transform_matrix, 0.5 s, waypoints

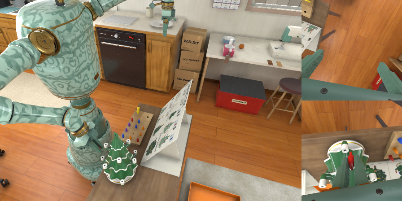R 297 -404 112, 44 2 -90, -2 100 1, 12. L 516 230 429, 0 0 -100, 0 100 0, 110. Base. Camera 585 -862 824, -10 75 -65, 99 15 2
right matrix: -0.897 -0.018 0.442 0.297 -0.012 1.000 0.018 -0.404 -0.442 0.011 -0.897 0.112; gripper: 0.012
left matrix: -1.000 -0.002 -0.001 0.516 -0.002 1.000 -0.001 0.230 0.001 -0.001 -1.000 0.429; gripper: 0.110
base: 0.000 0.000 0.000

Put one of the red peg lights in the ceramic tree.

right matrix: -0.897 -0.020 0.441 0.307 -0.014 1.000 0.018 -0.416 -0.442 0.010 -0.897 0.100; gripper: 0.009
left matrix: -1.000 -0.002 -0.002 0.517 -0.002 1.000 0.000 0.230 0.002 0.000 -1.000 0.429
